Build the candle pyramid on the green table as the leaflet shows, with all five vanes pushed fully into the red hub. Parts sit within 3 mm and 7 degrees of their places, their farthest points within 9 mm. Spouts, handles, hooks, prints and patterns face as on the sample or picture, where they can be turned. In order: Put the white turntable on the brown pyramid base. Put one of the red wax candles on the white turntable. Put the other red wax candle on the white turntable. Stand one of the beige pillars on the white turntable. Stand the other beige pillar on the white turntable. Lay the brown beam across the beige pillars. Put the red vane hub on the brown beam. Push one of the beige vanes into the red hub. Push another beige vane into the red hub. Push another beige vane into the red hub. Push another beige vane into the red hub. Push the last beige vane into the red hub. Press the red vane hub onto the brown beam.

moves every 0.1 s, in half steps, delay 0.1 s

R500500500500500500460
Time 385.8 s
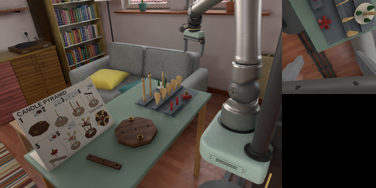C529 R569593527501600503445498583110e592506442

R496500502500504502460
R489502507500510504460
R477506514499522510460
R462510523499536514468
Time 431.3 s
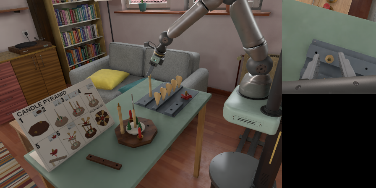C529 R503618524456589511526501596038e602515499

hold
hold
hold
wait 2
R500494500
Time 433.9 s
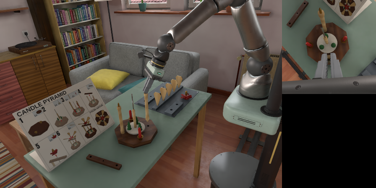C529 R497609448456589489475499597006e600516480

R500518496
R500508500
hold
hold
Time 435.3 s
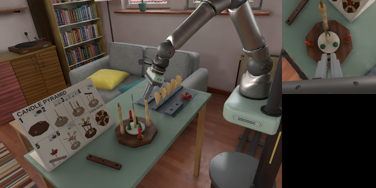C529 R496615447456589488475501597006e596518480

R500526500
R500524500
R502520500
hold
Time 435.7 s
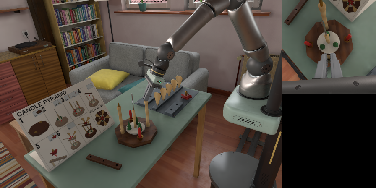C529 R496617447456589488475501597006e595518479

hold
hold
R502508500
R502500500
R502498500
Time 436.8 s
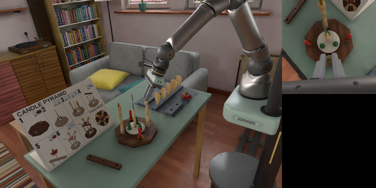C529 R497618447456589488475500597026e595518479

hold
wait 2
R508486501
R514468503
R520444506
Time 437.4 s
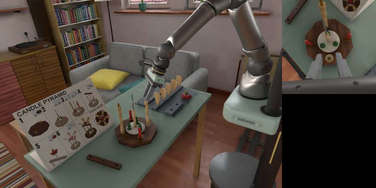C529 R498615447457589488475501597028e596518480

R520430506
R514432505
R504446502
R498470500
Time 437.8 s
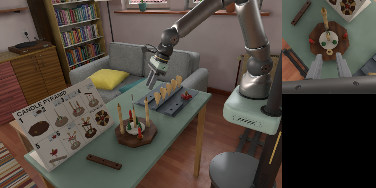C529 R501601449456589488475501597028e605513481

hold
R500500500
R500500500
B500501500
B500505500
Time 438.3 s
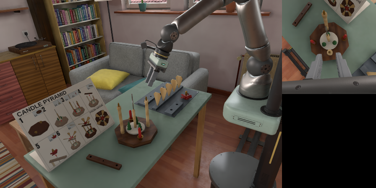C529 R501599448457589488475501597028e606513482

B500513500
B500522500
B500531500
B500539499
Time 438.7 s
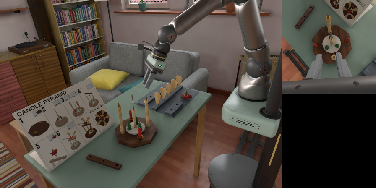C529 R497599443457589488475501597028e603513478

B500546499
B500552500
B499558500
B499562499
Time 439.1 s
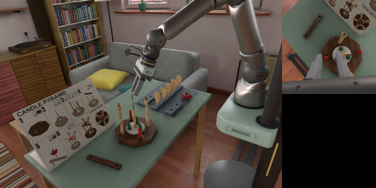C529 R484599426457589488475501597028e591513462

B500565499
B500567499
B499568500
B499568500
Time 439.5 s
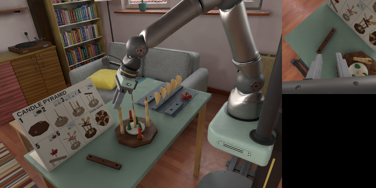C529 R466599404457589488475501597028e574513440

B500567499
B500564499
B499561499
B499556500
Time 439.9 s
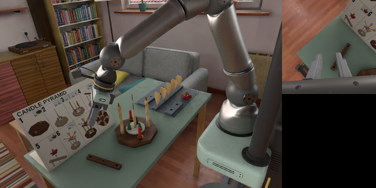C529 R448599381457589488475501597028e556513416

B500550500
B499542500
B499535499
B500527499
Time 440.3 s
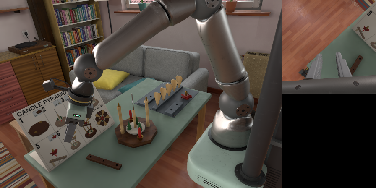C529 R435599364457589489475500597028e542513398

B500519500
B500510500
hold
hold
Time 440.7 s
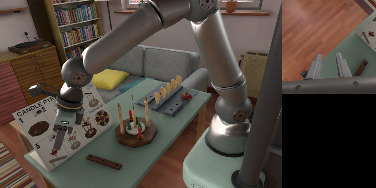C529 R431599358457589489476500597028e536513391

hold
hold
hold
R506510506500504500524
R515524513500508498500
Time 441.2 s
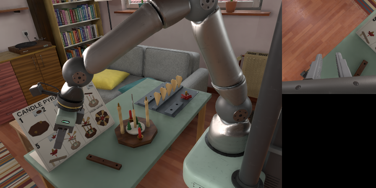C529 R431599359456589489476501597028e537513391

R528544524500516496500
R537560533500522496500
R545572540498526494500
R549576544498526494500
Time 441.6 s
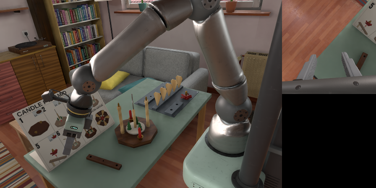C529 R437608364457590494487501599052e538512390

R548578546500528494500
R551578544501528492500
R551578542501528492500
R551578544500528494500
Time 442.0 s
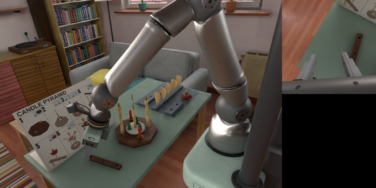C529 R447625373461592501508502600052e537512388

R551576542500528494500
R549576542498528494500
R545570540498524494500
R539560535500522494500
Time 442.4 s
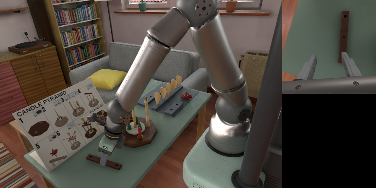C529 R458642383467594509529501596052e533515383

R528544524500516496500
R517526513500508498500
R507512507500504498500
R504502502
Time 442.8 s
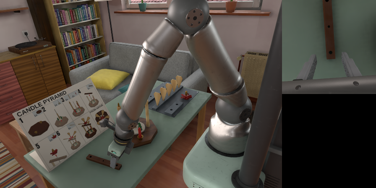C529 R465652389471595512540501592052e528518379

hold
hold
R494516502
R490530505502500502500
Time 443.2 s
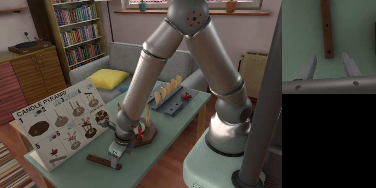C529 R465652389472595513541500591052e528518379

R490536505
R492530503
R492522503
R496514502
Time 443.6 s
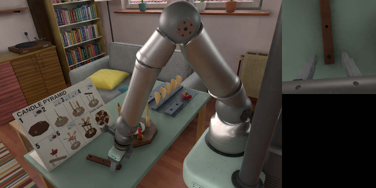C529 R463659390471595513541500591052e521523376

R498506500
hold
hold
R502500500500500500460
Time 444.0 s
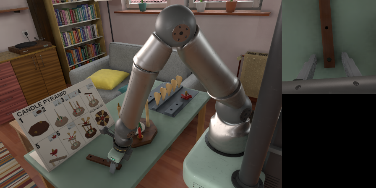C529 R463661390471595513541500591052e520524375

R500500500500500500460
R500500500500500500460
hold
hold
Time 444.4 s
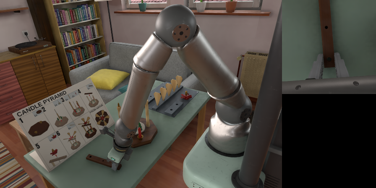C529 R463661390471595513541500591022e520524375

hold
R500492500
R500482500
R502466502
R504452506500498500500
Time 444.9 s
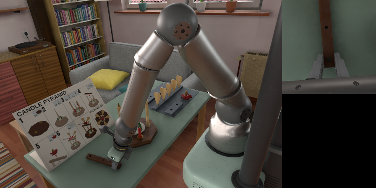C529 R463659390471595513541500591022e521523376

R511440517500492500500
R518434532500486500500
R526430548500482500500
R534428557500478500500
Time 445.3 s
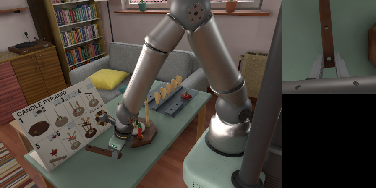C529 R465647394470595512536500593022e532515386

R535424561500476500500
R535424561500476498500
R535426563500474498500
R535426563500474500500
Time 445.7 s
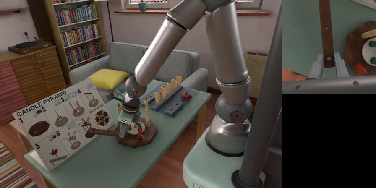C529 R473630407469595506519500598022e552507399

R537424563500474500500
R537424561500474498500
R537426561500474498500
R535428563500476500500
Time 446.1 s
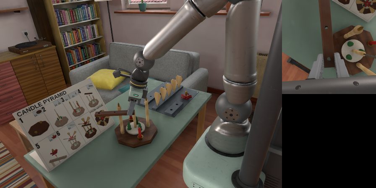C529 R481613420468595500499500600022e569505396

R539436567500476500500
R542450572500474500500
R544472576502476500500
R542492574502478500500
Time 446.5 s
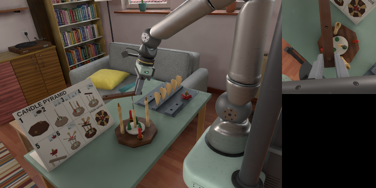C529 R490599435469595493480501598022e576505394

R532510555500484498500
R516522529500492498500
R505524510
R502518502
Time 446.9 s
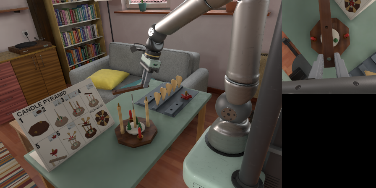C529 R496600447470595490469501595022e573505397

R500510500
hold
R500500500
hold
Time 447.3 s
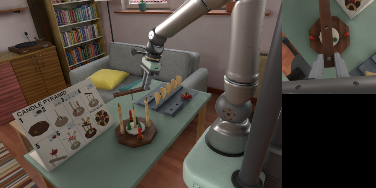C529 R497603447470595490469500595022e572505398

hold
R500502500500500502500
R500506502502500502500
R500510502502500502500
R500516500
R500520500
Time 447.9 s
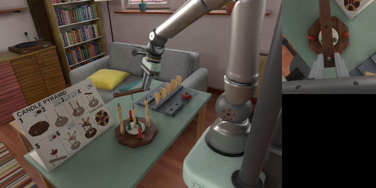C529 R497604447469595491469499595022e572505398

R500524500
R500528500500500498500
R500528500
R500524498
